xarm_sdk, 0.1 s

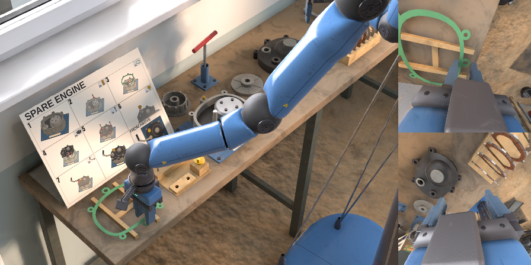R 441 -355 187, 0 0 -100, -74 -68 0, 94. L 416 570 45, 0 0 -100, -100 6 0, 30. Base. Camera -382 1313 1402, 46 -56 -70, -78 -63 0
right.set_servo_cartesian([441.3, -354.7, 186.5, -180.0, 0.2, -47.5])
right.set_gripper_position(850)
left.set_servo_cartesian([416.3, 569.7, 45.3, 180.0, 0.1, -93.2])
left.set_gripper_position(269)
base.move(0.0, 0.0, 0.0)

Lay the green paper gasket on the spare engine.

right.set_servo_cartesian([441.2, -354.9, 186.5, -180.0, 0.2, -47.5])
left.set_servo_cartesian([416.4, 569.5, 44.5, 180.1, 0.1, -93.2])
base.move(0.2, 0.0, 0.0)
